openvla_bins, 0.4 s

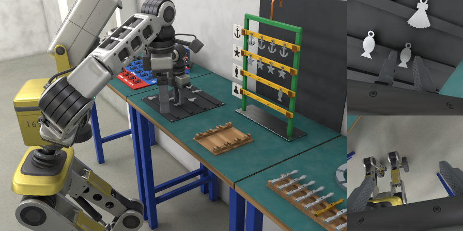R -23 -46 979, 5 88 46, 4 46 -89, 110. L 23 -66 1681, 5 88 46, 59 35 -73, 28. Base. Camera 1530, -5 -89 -46

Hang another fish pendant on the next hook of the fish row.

128 128 128 128 128 128 255 128 133 131 128 128 128 64 128 128 128
